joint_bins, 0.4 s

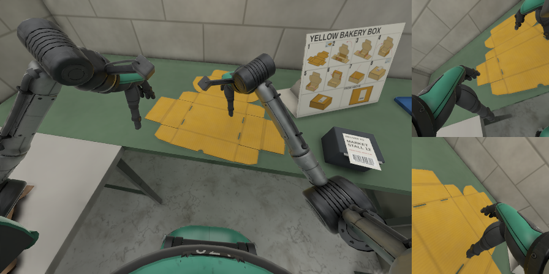R joints 42 12 -35 108 9 -88 26, 560 -37 124, 16 -1 -99, 96 21 16, 96, tips 15 -12 123, 21 106 124, 4 106 125, -13 107 122, -28 104 102. L joints 37 48 -18 138 43 -105 45, 434 200 185, 0 0 -100, -100 0 0, 96, tips 15 12 123, 21 -106 124, 4 -106 125, -12 -107 122, -28 -104 102. Torso joints 231. Base. Head 4 46. Camera 139 6 473, 59 5 -81, 7 -100 -1

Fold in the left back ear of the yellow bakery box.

128 123 135 129 134 106 137 255 128 128 128 128 128 128 128 128 128 128 128 128 128 128 128 128 128 128 128 128 128 128 255 128 128 128 128 128 128 128 128 128 128 128 128 128 128 128 128 128 128 128 128 128
